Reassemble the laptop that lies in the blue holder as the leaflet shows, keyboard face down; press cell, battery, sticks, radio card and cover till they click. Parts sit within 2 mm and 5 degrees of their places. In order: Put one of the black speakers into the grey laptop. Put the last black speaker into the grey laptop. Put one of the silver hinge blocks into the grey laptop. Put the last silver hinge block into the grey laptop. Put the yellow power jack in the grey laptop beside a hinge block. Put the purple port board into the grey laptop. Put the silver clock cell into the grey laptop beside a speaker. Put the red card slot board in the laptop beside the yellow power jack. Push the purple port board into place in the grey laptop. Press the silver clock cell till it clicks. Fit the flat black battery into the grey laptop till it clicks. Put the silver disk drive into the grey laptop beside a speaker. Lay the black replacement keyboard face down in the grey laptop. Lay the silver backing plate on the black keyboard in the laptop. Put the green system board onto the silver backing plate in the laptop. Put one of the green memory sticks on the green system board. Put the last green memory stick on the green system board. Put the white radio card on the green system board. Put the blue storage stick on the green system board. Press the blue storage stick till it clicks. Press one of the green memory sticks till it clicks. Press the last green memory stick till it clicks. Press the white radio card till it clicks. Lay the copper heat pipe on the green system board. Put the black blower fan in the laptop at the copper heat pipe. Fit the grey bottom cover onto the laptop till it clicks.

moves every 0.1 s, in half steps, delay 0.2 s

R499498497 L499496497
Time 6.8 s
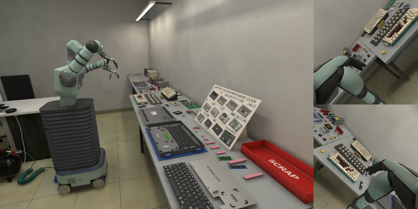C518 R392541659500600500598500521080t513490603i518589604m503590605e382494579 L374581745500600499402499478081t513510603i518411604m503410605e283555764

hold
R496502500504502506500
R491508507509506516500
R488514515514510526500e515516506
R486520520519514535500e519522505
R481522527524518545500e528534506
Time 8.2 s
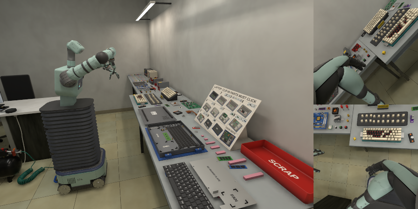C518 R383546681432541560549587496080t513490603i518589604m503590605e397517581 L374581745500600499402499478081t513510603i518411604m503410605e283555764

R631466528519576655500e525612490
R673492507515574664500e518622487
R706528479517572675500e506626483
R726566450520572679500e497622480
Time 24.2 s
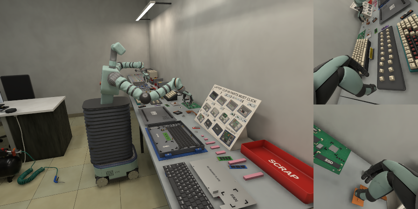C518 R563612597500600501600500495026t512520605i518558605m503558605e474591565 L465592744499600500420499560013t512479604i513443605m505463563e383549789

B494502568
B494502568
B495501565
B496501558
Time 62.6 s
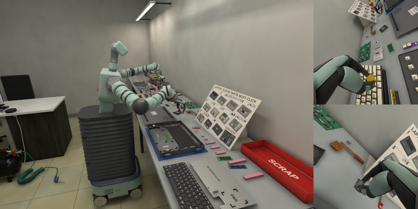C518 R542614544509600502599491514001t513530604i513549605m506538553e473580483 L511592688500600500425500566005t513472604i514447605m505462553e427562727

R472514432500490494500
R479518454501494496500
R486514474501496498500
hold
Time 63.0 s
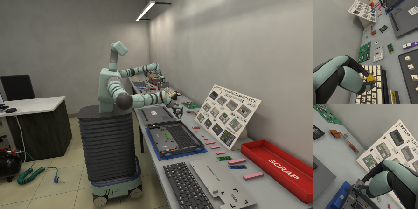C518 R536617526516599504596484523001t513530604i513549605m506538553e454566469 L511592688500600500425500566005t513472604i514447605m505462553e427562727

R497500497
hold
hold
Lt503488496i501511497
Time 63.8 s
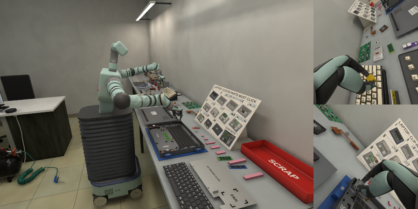C518 R535619524517598504595482524001t513530604i513549605m506538553e450566468 L511592688500600500425500566005t515472604i514446605m505462553e427562726

R496522499499500497500
R497510501 Lt500489496i501512496
R497500501
hold
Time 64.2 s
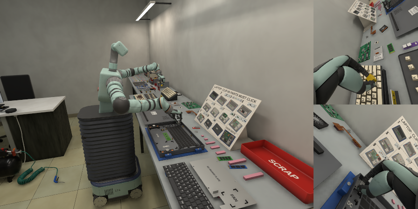C518 R534624524519598504595480524001t513530604i513549605m506538553e449572468 L511592688500600500425500566005t515472604i513446605m505462553e427562726

hold
Rt500506498i501494498
Rt501500500i500499500
Rt500499500i500501500
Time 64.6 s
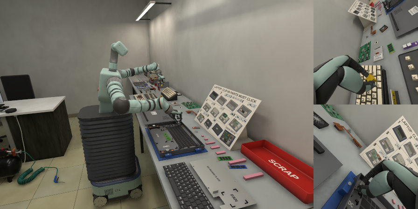C518 R534624524519598503595480524001t513530604i513550605m506538553e449572468 L511592688500600500425500566005t515472604i513446605m505462553e427562726

Rt500499500i500502500
Rt500498500i500502500 Lt499489496
Ri500502500
hold
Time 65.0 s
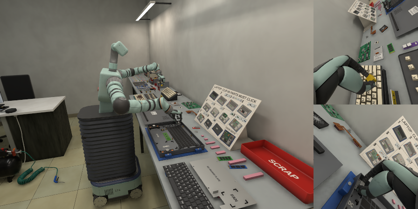C518 R534624524519598503595480524004t513528604i513551605m506538553e449572468 L511592688500600500425500566005t515472604i513446605m505462553e427562726

Ri500502500
R498488499
R498470499i499503500
R508454512499500502500t500499500i499501500
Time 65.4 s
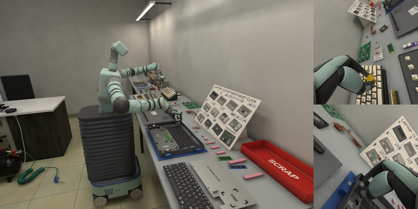C518 R534624524519598504595480524006t513527604i513552605m506538553e449572468 L511592688500600500425500566005t514472604i513446605m505462553e427562726

R527444536499498504500t500498500m500500503
R550452560499498504500m500499506
R570476582500500506500m500499504
R581490597499498508500t500499500m500498504
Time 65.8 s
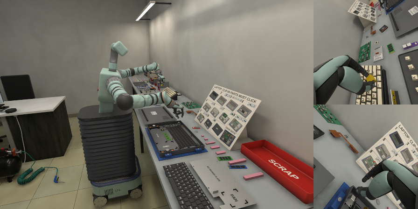C518 R541614531517598503595483525008t513525604i513554605m506537556e459569471 L511591688500600500425500566005t514472604i513446605m505462553e427562726

R585494604499496508500m500499503
R584494606499498508500i500500501
R582494606498498506500m500500502
R581494603498498506500
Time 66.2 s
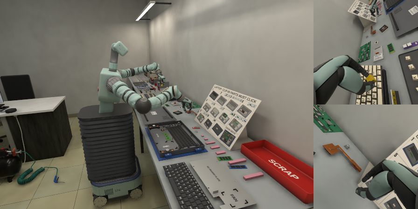C518 R559613553509600502596491526008t513524604i513554605m506536560e482581492 L511592688500600500425500566005t514472604i513446605m505462553e427562726

R583496602500498506500m500501501
R579506596500498506500i500500499m500501501 Lt499489497i502513496
R571520584499500504500
R554530565499500502500
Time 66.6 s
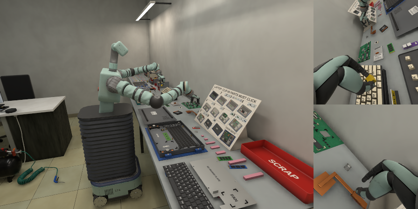C518 R577614576502600501596498528008t513524604i513554606m506536561e498581520 L511592688500600500425500566005t513472604i513446605m505462553e427562727

R531534542499500502500
R514526518
R505512504
hold
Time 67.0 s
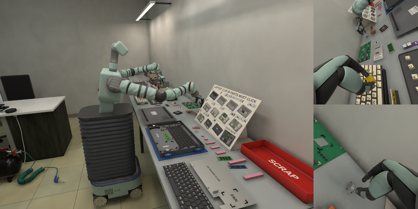C518 R586620587500600499596500529008t513524604i513554605m506536562e502579537 L511592688500600500425500566005t512473604i513447605m505462553e426562727

hold
hold
Lt502488496i502511496
hold
R495498496
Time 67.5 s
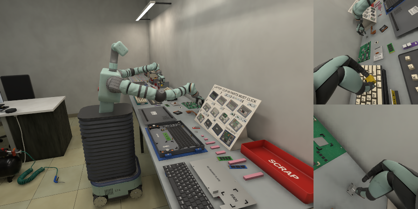C518 R586621587500600500596500528008t513524604i513554605m506536562e502579539 L511592688500600500425500566005t512473604i513447605m505462553e426562727

hold
R496498499
hold
hold
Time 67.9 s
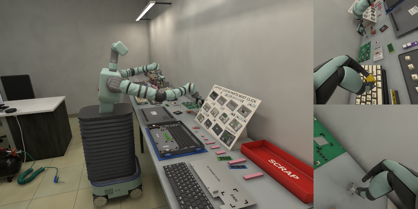C518 R586621587501600500596500528008t513524604i513554605m506536562e502580538 L511592688500600500425500566005t512472604i513447605m505462553e426562727

R496512499t500497500i500503500
R496528499502498501500
R499530497
R499524497
R496512499t500499500
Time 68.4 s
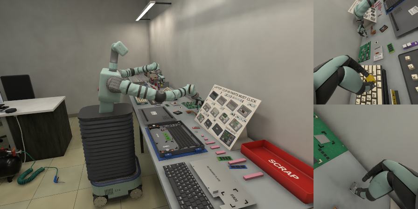C518 R586625587500600500596500529011t513522604i513556605m506536562e502581539 L511592688500600500425500566005t512472604i513447605m505462553e426562727

hold
hold
hold
hold
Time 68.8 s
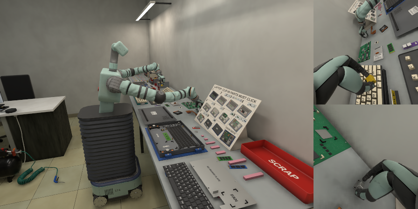C518 R586628587500600500596500529013t513521604i513557605m506536562e501582540 L511592688500600500425500566005t512472604i513447605m505462553e426562727

Rt500502500i500499500
Rt500504500i500497500
Rt500504500i500497500
Rt500504500i500496500
Rt500503500i500496500
Rt500503500i500496500 Lt503488496
Rt499504500i500496500
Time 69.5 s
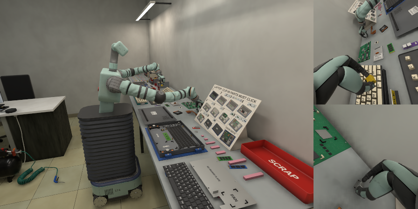C518 R586628587500600500596500529007t513525604i513554605m506536562e501582540 L511592688500600500425500566005t512472604i513447605m505462553e426562727

Rt500504500i501496500
Rt500501500i500499500
Rt501504498i501496498
Rt501509497i501491497m500500498
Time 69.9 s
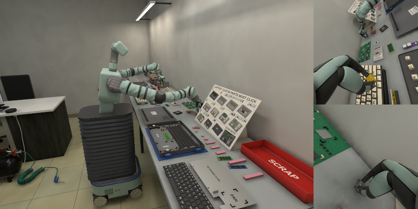C518 R586628587500600500596500529002t513528605i513550605m506536562e501582540 L511592688500600500425500566005t513472604i513447605m505462553e426562727

R496498499t501513495i502488495m500500497
Rt501512496
Rm500500497
Ri502489496
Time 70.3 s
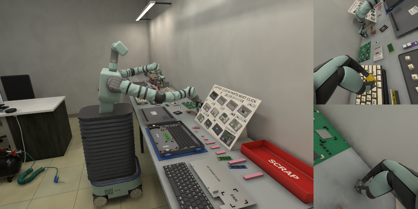C518 R586628587500600500596500529001t513529604i513549605m506537560e501582540 L511592688500600500425500566005t513472604i513447605m505462553e426562727

Rm500500497
R497494497 L498498495500498500500
R497480497 L499502485500490500500
R494464498m500500498 L500510472500480500500
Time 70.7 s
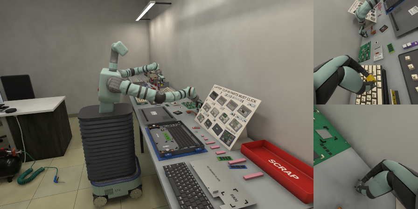C518 R586628587500600500596500529001t513529604i514549605m506537557e501583540 L511592688500600500425500566005t513472604i513447605m505462553e426562727

R474460495501500498500 L500518455500466500500
R450462492502502494500 L501522441501456498500
R420466485503502493500m500501498 L501526428499450497500
R398468481504502491500 L501530423498446499500
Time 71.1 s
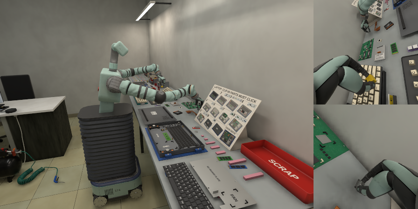C518 R583622587502600501596498529001t513529604i514549605m506537555e500583532 L512596681500600500413500549005t513472604i513447605m505462553e428562726

R386472480504504489500 L503530424498442499500
R383472482502504490500 L504530427499442497500
R393474483503502493500 L502528432499448497500
R409478487503502493500 L501524441499454497500
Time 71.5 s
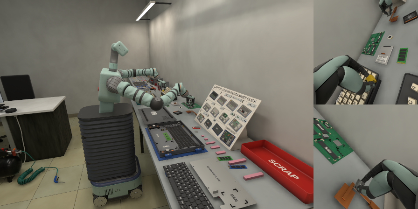C518 R564616583510599503596490526001t513529604i514549605m506538553e494588516 L512602667500600500401500515005t513472604i513447605m505462553e436564722

R431482491502502494500 L502516456499464497500
R453486493501502496500 L500510470498476499500t500488496
R474492496 L499504485498488499500
hold
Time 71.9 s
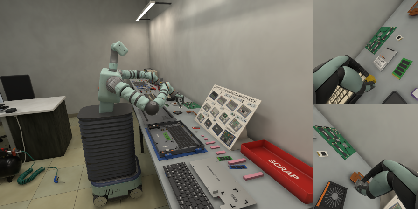C518 R545612580517599505595483525001t513529604i514549605m506538553e488591505 L513608654502600500402502480005t513472604i513447605m505462553e449568713

L497496501500500500500
hold
hold
hold
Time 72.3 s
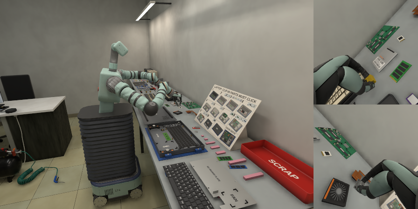C518 R542611580517598505595482524001t513529604i514549605m506538553e487591504 L514609652502600500403502475005t512472604i513447605m505462553e452568711

R497496501 L496498499
hold
R499496502
Rt502512496
hold
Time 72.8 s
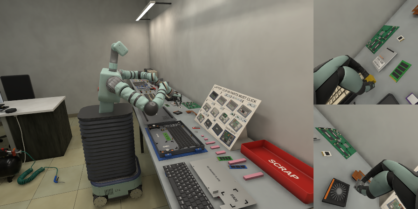C518 R542611580517598505595482524001t513529604i514549605m506538553e487591504 L513609652502600500403502475005t512472604i513447605m505462553e452568711

hold
L498496499 B500498500
B499493500
B498485500
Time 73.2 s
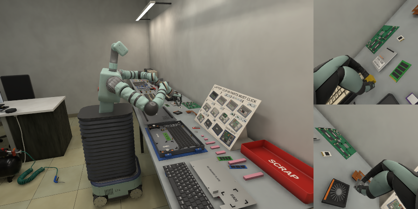C518 R542611580517598505595482524001t513529604i514549605m506538553e487591504 L513609652502600500403502475005t512472604i513447605m505462553e452568711

B496477500
B495469500
B494462500
B493456499
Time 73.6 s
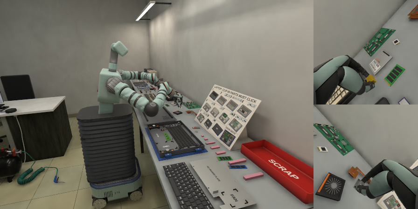C518 R542611573517598504595483524001t513529604i514549605m506538553e488591498 L514609644502600499403502475005t512472604i513447605m505462553e452568705

B492451499
B492445500
B491441500
B490437499
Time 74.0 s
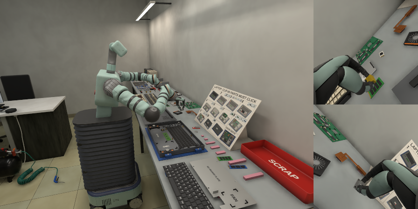C518 R544611552517598505595482524001t513529604i514549605m506538553e489591478 L516609623502600500403502475005t512472604i513447605m505462553e454568685

B489435499
B489433500
B490432500
B490431499
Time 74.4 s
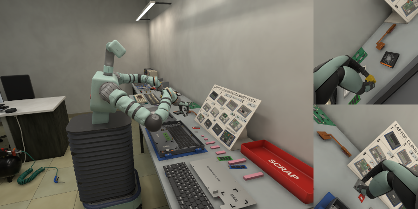C518 R547611523517598505596482524001t513529604i514549605m506538553e492591450 L519609594502600500403502475005t512472604i513447605m505462553e457568657

B489433499
B489435500
B490438500
B491442499
